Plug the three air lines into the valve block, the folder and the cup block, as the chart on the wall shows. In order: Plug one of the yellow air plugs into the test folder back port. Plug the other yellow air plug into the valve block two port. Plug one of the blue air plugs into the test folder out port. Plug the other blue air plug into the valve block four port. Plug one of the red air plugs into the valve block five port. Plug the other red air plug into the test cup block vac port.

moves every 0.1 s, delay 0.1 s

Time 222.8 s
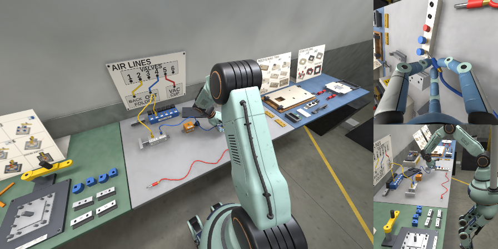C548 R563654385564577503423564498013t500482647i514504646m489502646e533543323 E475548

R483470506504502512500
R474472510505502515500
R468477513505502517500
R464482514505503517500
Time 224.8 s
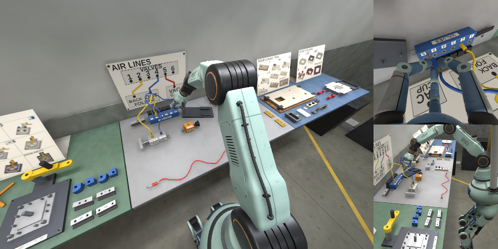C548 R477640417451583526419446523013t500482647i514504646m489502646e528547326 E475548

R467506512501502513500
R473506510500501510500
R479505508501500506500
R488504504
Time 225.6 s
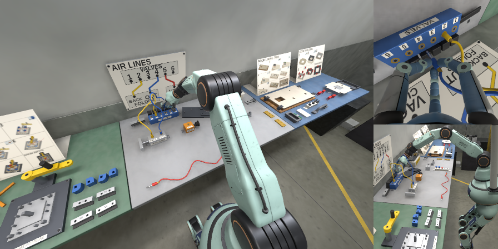C548 R464642422440575528429434523013t500482647i514504646m489502646e524555330 E475548

R501505499
R502509499
R502510500
R501509500
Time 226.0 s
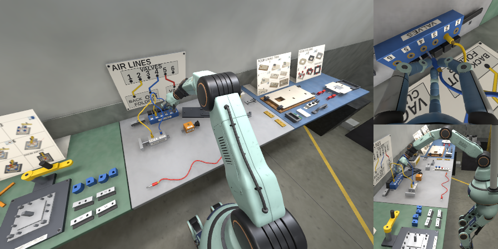C548 R465645422440575528429434523013t500482647i514504646m489502646e524556331 E475548

R501507500
R500505500
R500504500
R500504500
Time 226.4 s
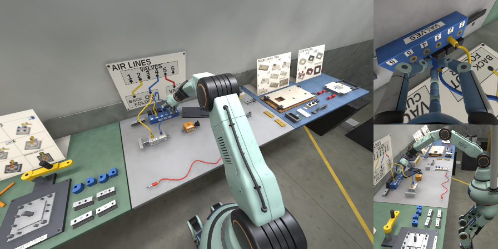C548 R465647422440575528429434523013t500482647i514504646m489503646e524557332 E475548

hold
hold
hold
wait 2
R499501499501500499500
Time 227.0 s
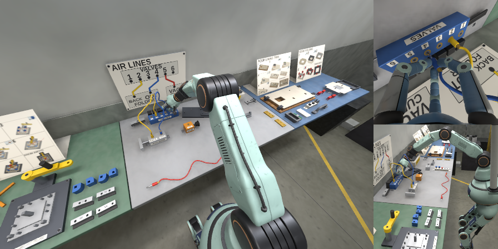C548 R465648422440575528429434523013t500482647i514504646m489503646e524557332 E475548

R499503499501500498500
R499505499501500498500
R499506500
R499507500
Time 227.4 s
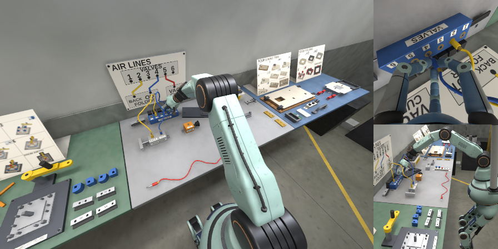C548 R464650422441576529427435522013t500482647i514504646m489503646e523558332 E475548

R500508500
hold
hold
hold
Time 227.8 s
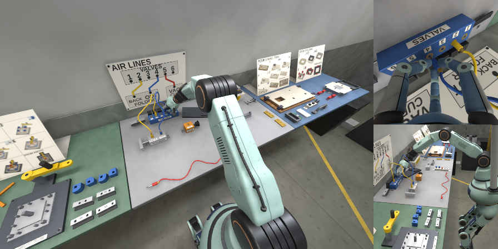C548 R464651422441576529427435522013t500482647i514505646m489503646e523558332 E475548

hold
hold
hold
R499502500496502496500i494499498m506499498
R498500500493503492500i499500500m501500500
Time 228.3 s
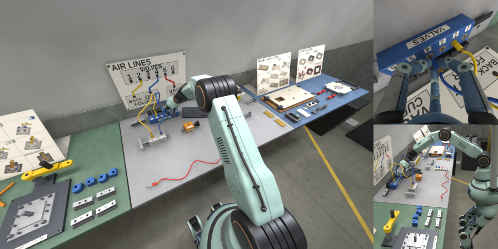C548 R464651422442576529427436523013t500482647i514505646m489503646e523559332 E475548

R497496500492503490500t500498500i502501500m498501500
R497492501492504490500
R497491501492504490500t500499500
R499493501493503491500
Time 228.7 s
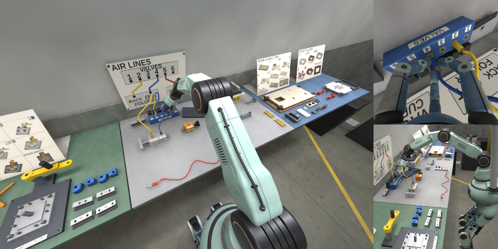C548 R464649422455587521420450534017t500481647i516505646m487504646e519562332 E475548

R500496501496502494500i500501500m498502500
Ri500502500m496504500
Ri500503501
Rm498503501
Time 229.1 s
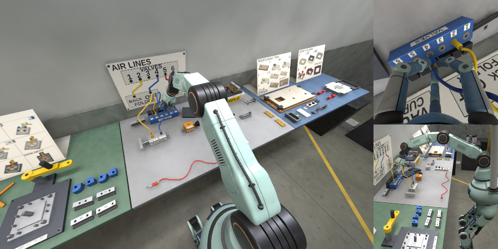C548 R464648422462591518418458538019t500481647i516507646m485506646e518564333 E475548

Rt500506500i496500501m504499501
R500501500m504499500
Rt500506500i495498500m505498500
Rt500506500i495497500m506497500
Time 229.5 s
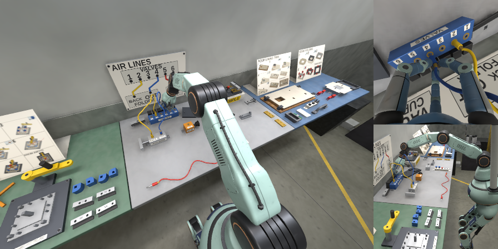C548 R464648422462591518418458538013t500486647i513508647m487507647e518564333 E475548

Rt500506500i495497500
Rt500500499i497498500m505497500
Rt500505498i494497497m505497497
Rt500511495i488493493m512493493
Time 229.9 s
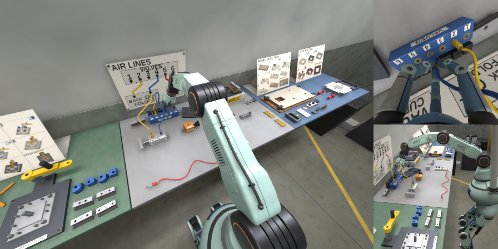C548 R464648422462591518418458538008t500488647i511506648m490505648e518564333 E475548

Rt500516493i482490489m518490489
Rt500516492i481489488m519490488
hold
hold
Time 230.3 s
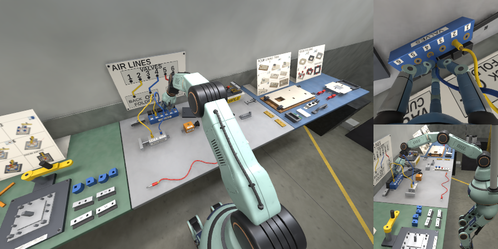C548 R464648422462591518418458538005t500490647i510506647m491505647e518564333 E475548

R499501500
R499504500
R499506500
R499508500
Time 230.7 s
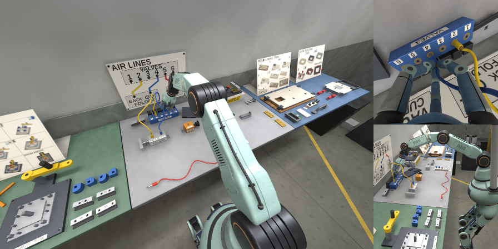C548 R464648422462591518418458538005t500491647i510506647m491505647e518564333 E475548

R499511501
R499513501
R498514500
R498516500
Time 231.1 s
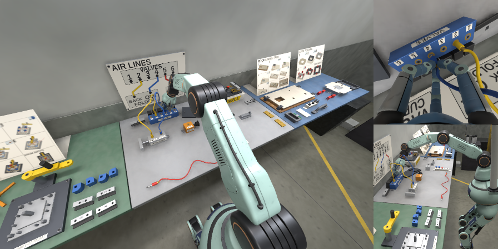C548 R464649422461590519418457538004t500491646i510507647m491506647e517565334 E475548

R498517501
R498515501
R498514500
hold
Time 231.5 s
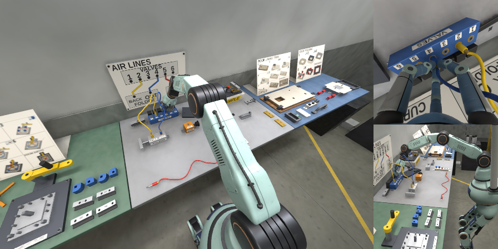C548 R464652422461590519418457538004t500492646i510507647m491506647e517566335 E475548

hold
R497513501
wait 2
R497504501
R498496501
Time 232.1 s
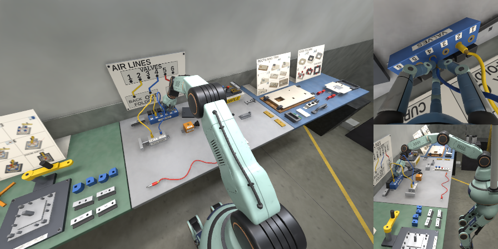C548 R464652422461590519418457538005t500492646i510507647m491506647e517566335 E475548

R498496501
R498497500
R498497500
hold
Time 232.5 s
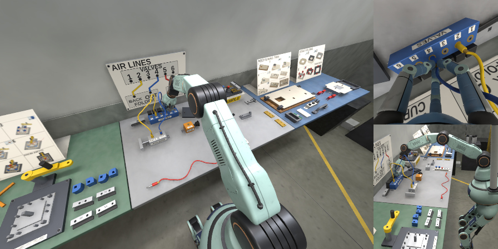C548 R464651421462591518418458538004t500491647i510505647m491504647e517565334 E475548

hold
R499496501
R499495501
hold
R499495500
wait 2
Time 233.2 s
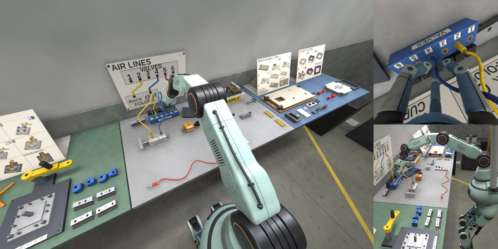C548 R464651421462591517418458538004t500490647i510505647m491504647e518565333 E475548

Rm518491488
R499496501t500508495i488494492m512495492
Rt500497498i500501497m500502497
Rt500489499i508506499m491506499
R500495500t500489500i509507500m490508500
R502495499t500490501i509506501m490507501
R505491498t500496501i504503501m495503501
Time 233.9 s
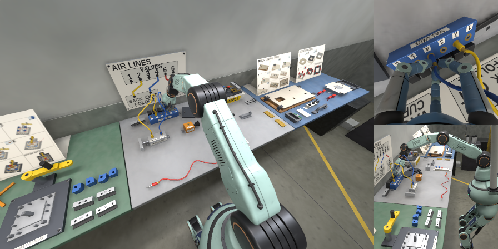C548 R464649422462591518418458538023t500480646i517510646m484509646e518564333 E475548

R508483497t500499500m499501500
R513475496t500501500
R519471496500500498500
R528469498501498495500i500499500
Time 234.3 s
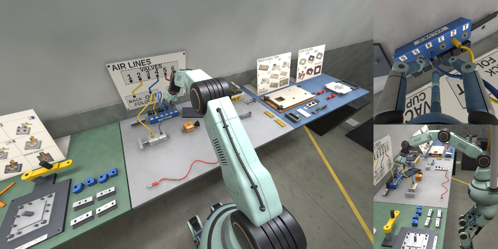C548 R468641420462591518418458538029t500478647i519511647m481511647e521557330 E475548

R535471498502495491500
R538481488503493487500
R540490477504492485500
R540497469504492484500
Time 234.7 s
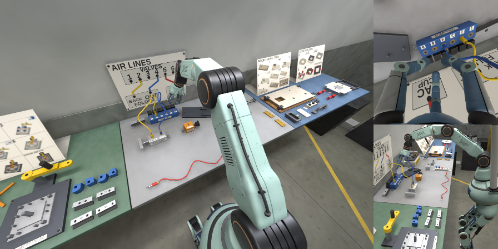C548 R484631417474594520410469530028t500478647i519511647m481511646e526544323 E475548

R539503465503492484500
R536506464502492483500
R536507464501491483500
R535507465501491483500
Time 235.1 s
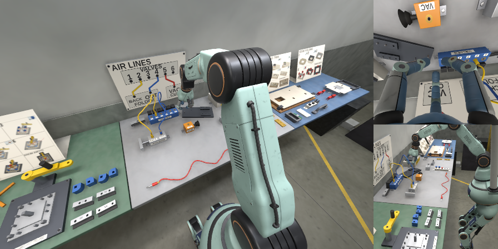C548 R501632402494597523402490517028t500478647i519510647m481511646e529532311 E475548

R536507464501492483500
R536507463500492483500
R536507464500492483500
R535507465499492483500
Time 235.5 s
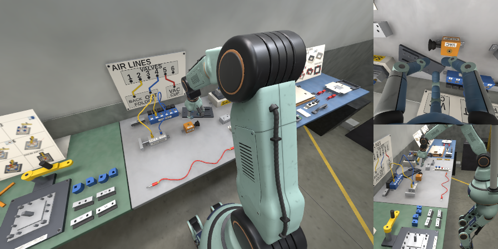C548 R517635386514596525401513504028t500478647i519510647m481511646e532524301 E475548

R535507464498492483500
R536507464498492483500
R536508464498492483500
R535509464498493483500
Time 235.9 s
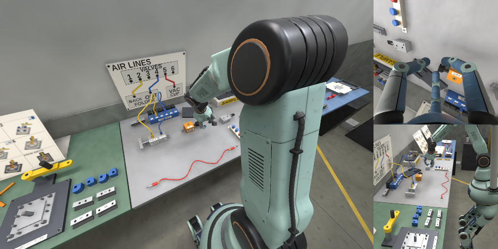C548 R534637371533591526407537491028t500478647i519510647m481511646e534520294 E475548

R534511465497493483500
R534516467497493483500
R532522469497494483500
R526527474496494485500
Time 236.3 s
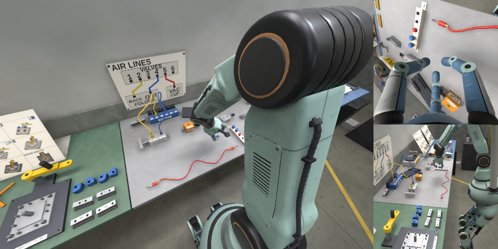C548 R550643356552581528421558480028t500478647i519510647m481511646e533520294 E475548

R519529480496495487500
R516528483497497490500
R513524487498498493500
R507514493
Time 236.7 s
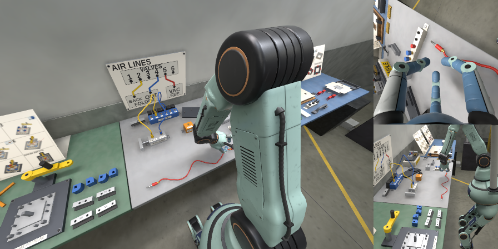C548 R559655347563572528433569472028t500478647i519510647m481511646e528528305 E475548

R502505497
hold
hold
hold
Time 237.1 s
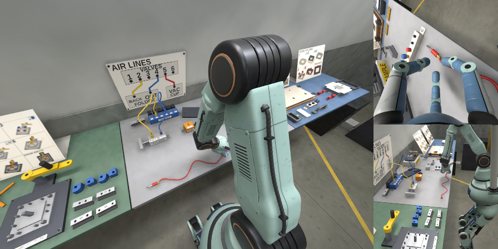C548 R560657346564571528435570472028t500478647i519510647m481511646e528528306 E475548

R513506505500499500500
R524512510500498499500
R525515510
R519517508501498500500
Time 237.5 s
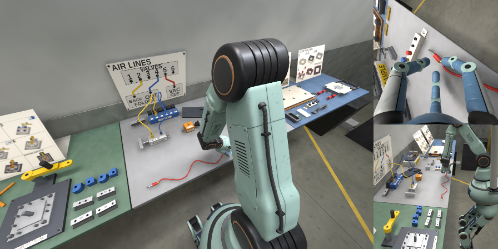C548 R568661349565571528436571470028t500478647i519510647m481511646e531532312 E475548

R511517504
R506516502
R503512502
R502510501i500502500
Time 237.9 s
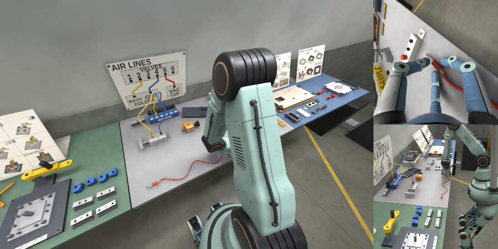C548 R571667351564571530436571470024t500478647i518506646m482507645e532537318 E475548

R502508501i501505501m499505502
Ri502507502m498506503
Ri503508503m497508504
Ri503512504m496509505
Ri503513504m495510505
Ri504515505m494512505
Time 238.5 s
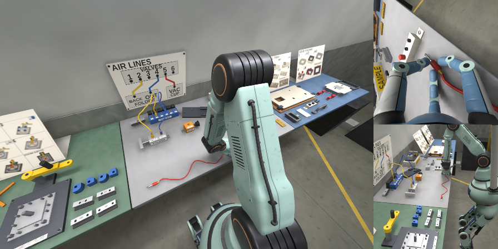C548 R571668351564570530436571470022t500478647i517504644m483503645e532538319 E475548

Rt500505500i490501501m509501501
Ri482496493m520495489
hold
Ri489500495m514499492
Rt500503499i489503496m513500493
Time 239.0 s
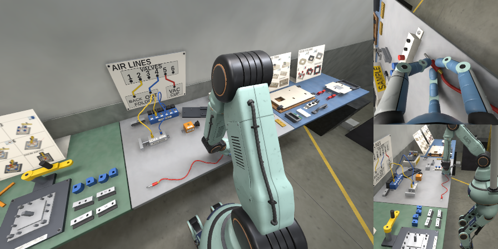C548 R571669351564570530436571470012t500481647i512500643m488500643e531538319 E475548

Rt500504498
Rt500506498
hold
hold
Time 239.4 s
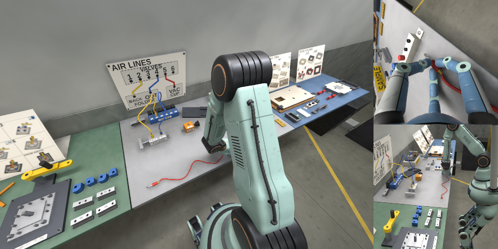C548 R572669351565570530436571470012t500482647i512500643m488501643e531538319 E475548

hold
R500500501
R500496501
R500491500
R500485500t500498501i487499495m514497492
R500480500t500495501i486497494m515496491
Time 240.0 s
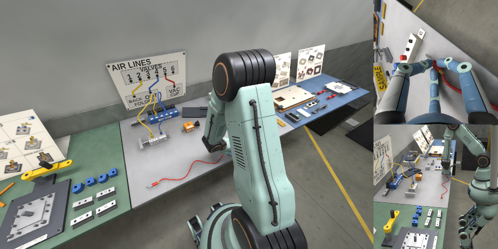C548 R572666351564571530436571470010t500485646i513504644m489502643e533535315 E475548

R500479499t500493501i485496493m516496490
R500486499t500494501i484495492m516497490
R500495500t500497500m516498491
Rt500502500m515499492
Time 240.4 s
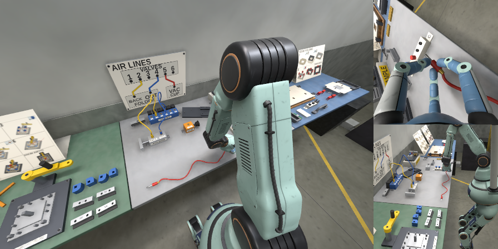C548 R571659351564571530436571470014t500478647i514503645m490500641e534530310 E475548

hold
hold
hold
hold
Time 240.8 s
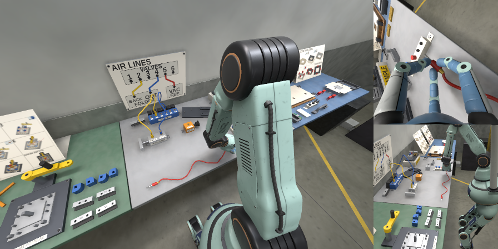C548 R571659351564571530436571470014t500480647i514503645m490500641e534530310 E475548

hold
R500489500500500502500
R499478501500501505500
R494472505500502509500
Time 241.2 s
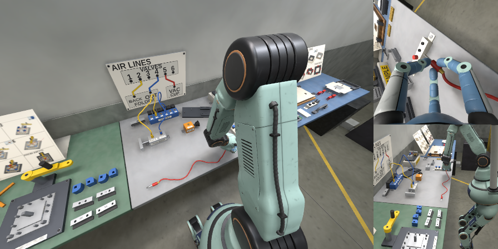C548 R571654351562573530433569471014t500480647i514503645m490500641e536526305 E475548

R487470510500503513500
R479471516500503515500
R474475521500503517500
R469481526500503518500
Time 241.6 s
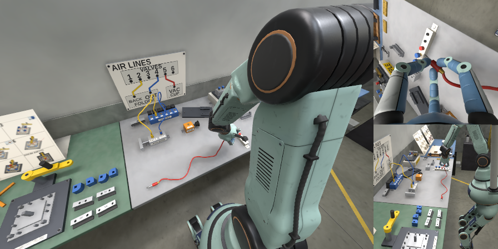C548 R562642357546584528419552474014t500480647i514503645m490500641e540518291 E475548

R467487528499503518500
R466493528499504518500
R466497527499504518500
R465499527498504518500t500505499
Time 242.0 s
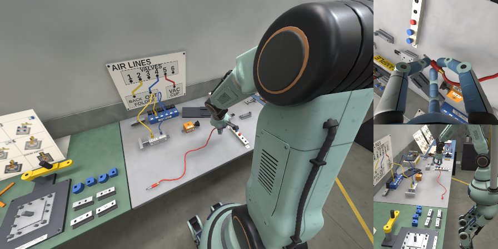C548 R547638369523594525407529479014t500480647i514503645m490500641e540518292 E475548

R465500527498504518500t500508498
R465501527498504518500t500510497
R466501527497504518500t500510496
R466502527497504518500t500508496
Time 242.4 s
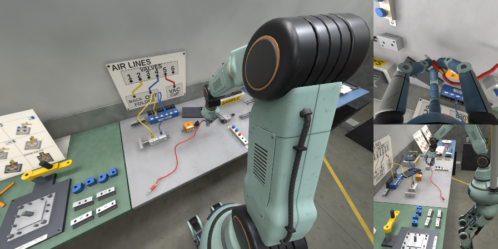C548 R531638381500598521401503485010t500485646i514504645m490501641e539523300 E475548

R466502528497504518500t500505496
R465502527496504518500
R465502527496504518500
R466502527496504518500
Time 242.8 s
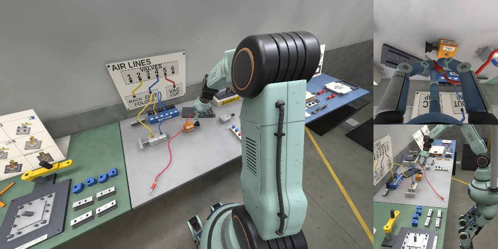C548 R515638394476596517403477491009t500487644i514504646m490502641e538530311 E475548

R466502527495504518500
R465503527495504518500
R465503527495504518500
R465503526494504518500
